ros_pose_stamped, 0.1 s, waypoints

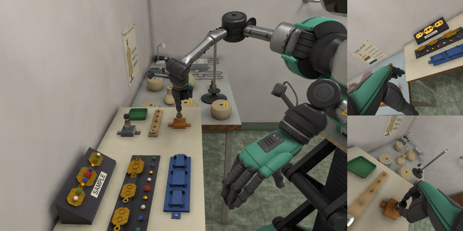R 462 -398 906, 0 0 -100, -37 -93 1, 6, tips 16 31 124, 16 60 125, 6 45 63, -10 42 57, -22 42 51. L 457 181 992, 0 0 -100, -100 0 0, 96, tips 15 12 123, 21 -106 124, 4 -106 125, -12 -107 122, -28 -104 102. Base. Camera 696 551 1388, -19 -86 -47, -97 24 -5
right_pose: {position: {x: 0.4618, y: -0.3982, z: 0.9056}, orientation: {x: 0.982, y: -0.187, z: -0.002, w: 0.003}}
right_gripper: {position: 0.0063}
right_thumb: {thumb_x: 0.0157, thumb_y: 0.0313, thumb_z: 0.1241}
right_index: {index_x: 0.0161, index_y: 0.0603, index_z: 0.1255}
right_middle: {middle_x: 0.0065, middle_y: 0.0448, middle_z: 0.0626}
right_ring: {ring_x: -0.0098, ring_y: 0.0417, ring_z: 0.0568}
right_little: {little_x: -0.0220, little_y: 0.0419, little_z: 0.0509}
left_pose: {position: {x: 0.4574, y: 0.1805, z: 0.9921}, orientation: {x: 0.707, y: -0.707, z: 0.000, w: 0.001}}
left_gripper: {position: 0.0960}
left_thumb: {thumb_x: 0.0151, thumb_y: 0.0120, thumb_z: 0.1231}
left_index: {index_x: 0.0211, index_y: -0.1057, index_z: 0.1242}
left_middle: {middle_x: 0.0040, middle_y: -0.1062, middle_z: 0.1253}
left_ring: {ring_x: -0.0125, ring_y: -0.1069, ring_z: 0.1215}
left_little: {little_x: -0.0281, little_y: -0.1044, little_z: 0.1022}
base: {forward: 0.0000, left: 0.0000, turn_left: 0.000}

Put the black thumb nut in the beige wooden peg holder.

right_pose: {position: {x: 0.4615, y: -0.3981, z: 0.9051}, orientation: {x: 0.965, y: 0.263, z: -0.004, w: -0.003}}
right_gripper: {position: 0.0000}
right_thumb: {thumb_x: 0.0164, thumb_y: 0.0449, thumb_z: 0.1201}
right_index: {index_x: 0.0182, index_y: 0.0457, index_z: 0.1204}
right_middle: {middle_x: 0.0065, middle_y: 0.0450, middle_z: 0.0622}
right_ring: {ring_x: -0.0099, ring_y: 0.0419, ring_z: 0.0566}
right_little: {little_x: -0.0218, little_y: 0.0421, little_z: 0.0503}
left_pose: {position: {x: 0.4573, y: 0.1801, z: 0.9926}, orientation: {x: 0.707, y: -0.707, z: 0.000, w: 0.000}}
base: {forward: 0.0000, left: -0.0001, turn_left: 0.000}
